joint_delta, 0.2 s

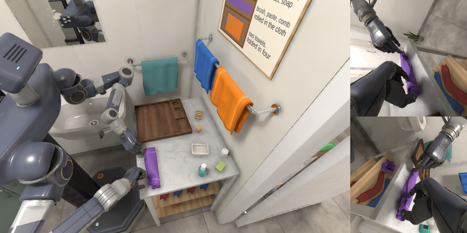R joints 98 83 -117 133 82 -30 -67, 340 -198 54, 53 -4 -85, 8 100 0, 19, tips 15 23 125, 15 71 126, 6 44 74, -10 40 66, -21 39 59. L joints 30 77 -112 131 21 -60 24, 339 -15 56, 53 5 -85, -9 100 0, 19, tips 15 -23 125, 15 -71 125, 6 -44 74, -10 -40 66, -22 -40 59. Torso joints 510. Base. Camera 429 -530 850, 15 66 -74, 97 -23 -1

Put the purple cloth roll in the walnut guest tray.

R496532551478611460477501t500500500i500500500m500500499r500500500l499500500 L526537546508598513492501t500500499i500500500m500500500r500501499l500500500 B500500500
